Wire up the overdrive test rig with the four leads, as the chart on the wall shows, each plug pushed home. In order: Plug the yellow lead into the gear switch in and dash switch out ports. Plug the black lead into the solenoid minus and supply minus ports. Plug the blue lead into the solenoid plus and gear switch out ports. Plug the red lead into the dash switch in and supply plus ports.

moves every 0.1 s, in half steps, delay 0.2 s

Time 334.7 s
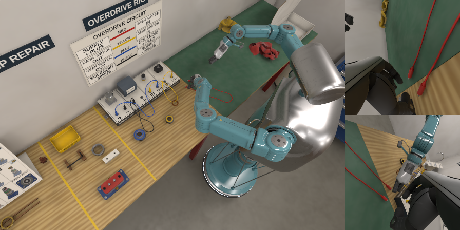C561 R580745483467592520444498417013t517527606i517567608m507544574e678700498 L548774458447582522462500408013t517473606i517434608m507456574e553709359

hold
L497504499
L497510499
L497522502500498500500
L497536502500494500500
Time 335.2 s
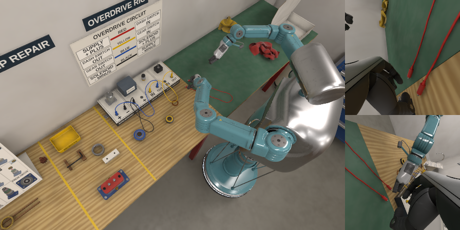C561 R580745483467592520444498417013t517527606i517567608m507544574e677700498 L547775458447582522462500407013t517473606i517434608m507456574e553710358

L497542502
L498542501500496500500
L498534501
L500526500
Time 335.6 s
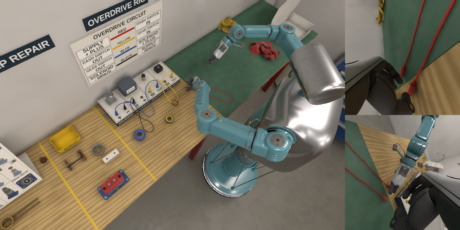C561 R580745483467592520444498417013t517527606i517567608m507544574e677700498 L547783458446582520465500406013t517473606i517434608m507456574e556716360

L500516500
L500510500
Li500499500
L500506500
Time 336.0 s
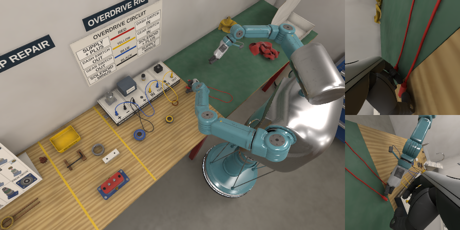C561 R580745483467592520444498417013t517527606i517567608m507544574e677700498 L547787458446582520465500406013t517473606i517434607m507456574e557718360

hold
Lt501500501
hold
Lt501498500i500501501
Lt501495500i500504501
hold
Li501504500
Lt500498500i500505500
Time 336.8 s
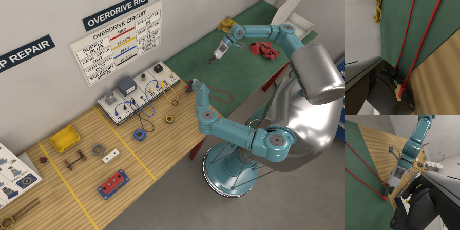C561 R580745483467592520444498417013t517527606i517567608m507544574e677700498 L547787459446582520465501406008t517469606i518436608m507456574e558718361

hold
Lt500498500i500504500
Lt500498500i500504500
Lt500497500i500504500
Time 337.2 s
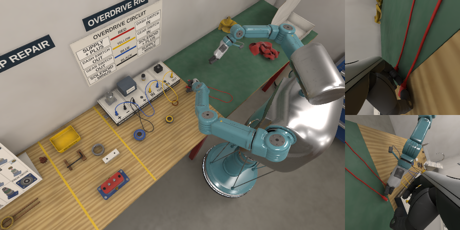C561 R580745483467592520444498417013t517527606i517567608m507544574e677700498 L547787459446582520465501406004t517467606i518440607m507456574e558718361

Lt501501500i500501500
Lt501497498i501504498m500500498
Lt501493496i501507496m500500497
Lt501492496i501508496m500500497
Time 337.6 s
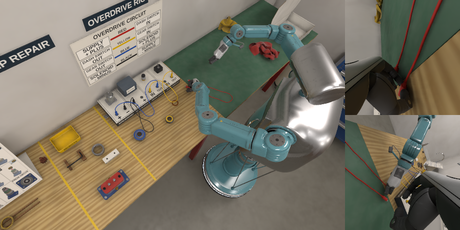C561 R580745483467592520444498417013t517527606i517567608m507544574e677700498 L547787459446582520465501406003t517466606i518441607m507456574e558718361

R497502499 L500502496t501491496i501509496m500500497
R496504500500498500500 L500496496i502509496m500500497
R493510497503496501500 L500484496m500500497
R492518495504494500500 L499466494t501492496i501508496m500500497
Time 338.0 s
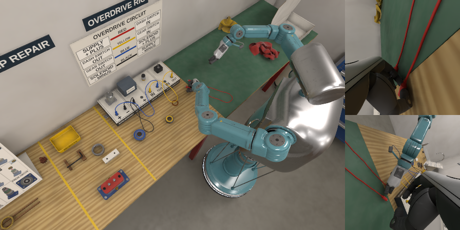C561 R580746483467592520444498417013t517527606i517567608m507544574e677700498 L547787458446582520465500406002t517465606i518441607m507456570e558718361

R490540495506490501500 L497442483503498498500t501496498i501505498m500500497e470464474
R487560494508486502500 L496426470506496494500t501497498i501504498m500500497
R483576492508482502500e472524493 L496418455510496489500t501496498m500500497
R478584490509482504500 L500418443513494483500t500495497i500505497
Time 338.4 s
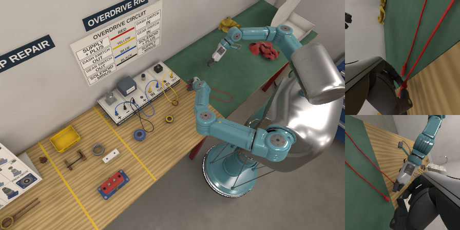C561 R578752482466592521449500414013t517527606i517567608m507544574e675701498 L546778456447582521466502406002t518466606i519442608m507456566e554714358

R465574484509484506500 L506426438514492477500t500494497i500506497m500499498
R453558477505486509500 L511436437517492473500t500493497i501507497
R441532473505490511500 L516448441514494470500t501491496i502508496
R431514467504494514500 L521458447512496467500i502509495
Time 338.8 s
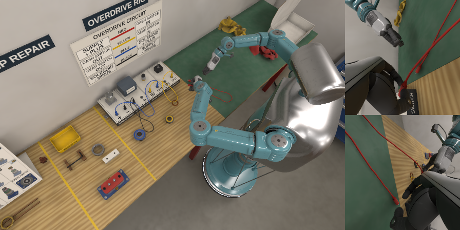C561 R571767480460589521460504408013t517527606i517567608m507544574e668708496 L548762444457586526472515405002t518466606i518442607m507455563e545708342

R431508467502496518500 L526464454510496470500
R438512472500498519500 L525470461507498477500t501490495i501510495
R461518482498500513500 L518478472502500485500t501491496i501508496
R481522493 L510486482502500492500t500494498i500506498
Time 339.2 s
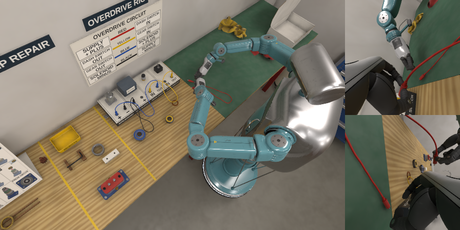C561 R557771473450584521464502407013t517527606i517567608m507544574e658714492 L553753434474591533480528406002t518466606i519442608m507455563e542707327

R497518499 L505494492t500495498i501505498
hold
L500500500
R500500500
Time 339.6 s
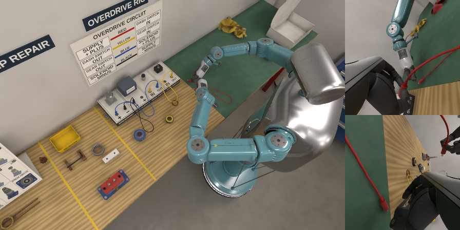C561 R553774471447582520464500407013t517527606i517567608m507544574e654718489 L555751430479592534481531407002t517466607i518442608m507455563e542706322

hold
hold
R498506501
R495516503500498500500
R493530504
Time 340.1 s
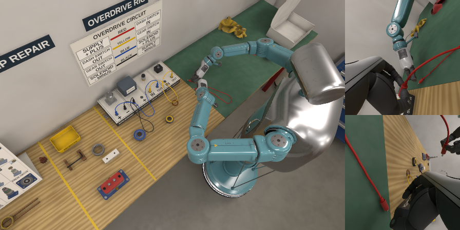C561 R553775472447582520464500407013t517527606i517567608m507544574e654718489 L555751430479592534481531407002t517466607i518442608m507455563e542706322

R495540503500498500500e488516488
R497542502
R497540502
R498530501
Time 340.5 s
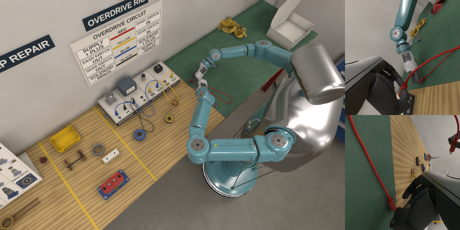C561 R552781472446582519466500406013t517527606i517567608m507544574e652721487 L555751430479592534481531407002t517466607i518442608m507455563e542706322

R500520500
R500514500
R502510499
hold
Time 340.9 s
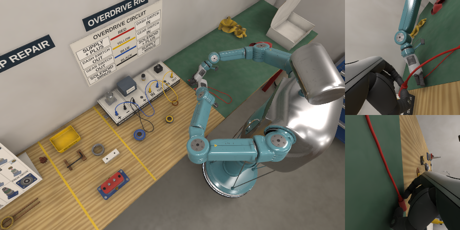C561 R552787472446582519465499406013t517527606i517567608m507544574e651724484 L555750430479592534481531407002t517466607i518442608m507455563e542706322

hold
Rt501505500i501495500
R502506499502498499500
hold
Ri500496500
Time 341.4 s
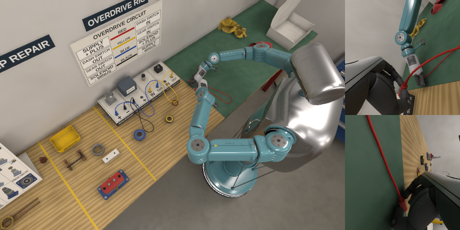C561 R552787472446582519465499406010t517529606i518565607m507544574e651724484 L555751430479592534481531407002t517466607i518442608m507455563e542706322

Ri500496501
Rt500502501i500496501
Rt500503501i500496501
Rt500503500i501495500
Rt501500500i500497500
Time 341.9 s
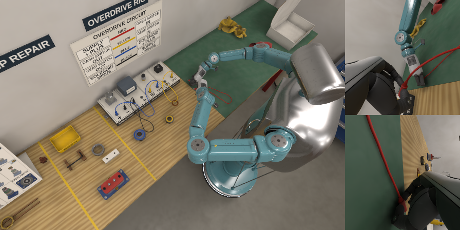C561 R552787472446582519466500406004t517533606i518560608m507544574e651724484 L555751430479592534481531407002t517466607i518442608m507455563e542706322

Rt501502498i501497498
Rt501506496i501494496m500500497
Rt501509495i502491495
R503504501m500500497 L500498500
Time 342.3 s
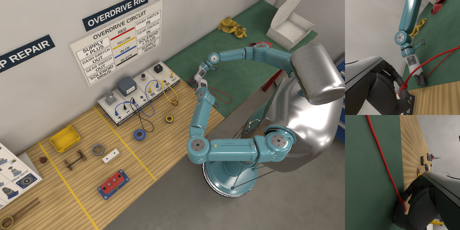C561 R552787472446582519466500406002t518534606i518558607m507544574e651724484 L555751430479592534481531407002t517466607i518442608m507455563e542706322

R503500501t501509496m500500497 L500496500497498499500
R508490502m500500497 L501492497496496498500
R514476503m500500497 L503486493495496496500
R530458507497502499500t501506497i501494497m500500497 L504480488492494495500e496476498
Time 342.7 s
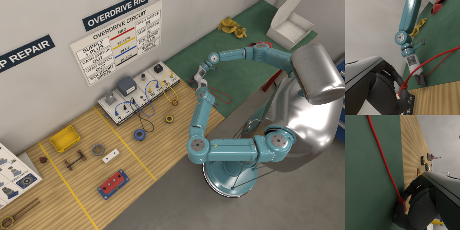C561 R552787472446582519466500406002t518534606i519558607m507544570e651724484 L555750430479592534482530406002t517466607i518442608m507455563e541706322

R552446508496504498500t500503498i500496498m500500497 L506478482490490495500e496474498
R568438512494504494500m500500497 L508480479490488495500e496478498
R578436513493506493500t500504498m500500497 L511482479490488495500
R583436513489508490500t500505498i501494498m500501498 L510484478490490495500
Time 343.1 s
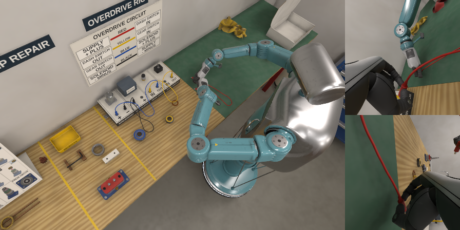C561 R558779473447583519465499406002t518534606i519558607m507544566e658720489 L556747428481594528487526404002t517466607i518442608m507455563e541702322

R583434513489508490500t500506497i501493497e578450525 L510484478491490494500
R582434511488508488500t501507497e574450518 L511484479491492494500
R579430510485510488500t501508496i502492495e573452512 L509484480492492495500
R576428510484514486500t501509496i502491495 L509482480492492495500
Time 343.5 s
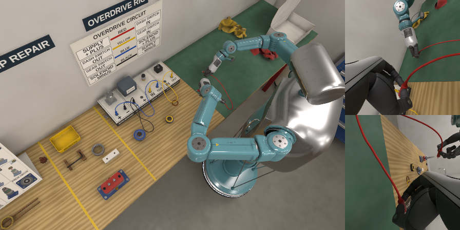C561 R575766476453587517460496409002t518534606i518558608m507545563e674710496 L558743423483596520496519402002t517466607i518442608m507455563e540698321

R572424510485516483500 L507480481492490495500
R566420509485518483500t501510495i502490495 L507474481495490496500
R562418506484520482500 L505470481495492496500
R556412503485522483500 L503464482496492498500
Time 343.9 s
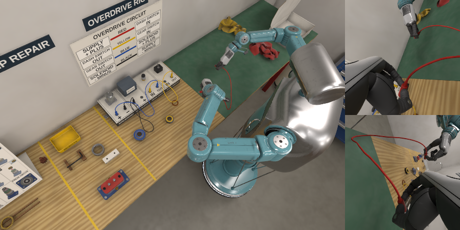C561 R594749478465593512449491415002t518534606i519557608m507545563e693698497 L560739418485598513504514401002t517466607i518442608m507455563e540694319

R550406502487524487500 L501458486498492497500
R541404498492526491500 L497448488501492497500
R532400495496526493500 L493438488503492498500
R524398493498526497500 L489428490506494499500
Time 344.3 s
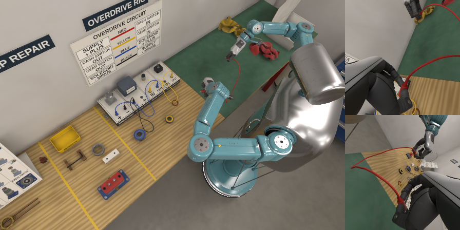C561 R606730478476597507434489425002t518534606i521557608m507545563e702692495 L560731414487599510510512401002t517466607i518442608m507455563e540689318

R518396491500524500500 L487418489509494499500
R518402491501522502500t501508496i499492495 L487414489513496499500e506466475
R521412492502518503500t502507497 L488418488516498500500e507468470
R521432496502512503500t501504498i499495497m500500499 L491436489514498501500
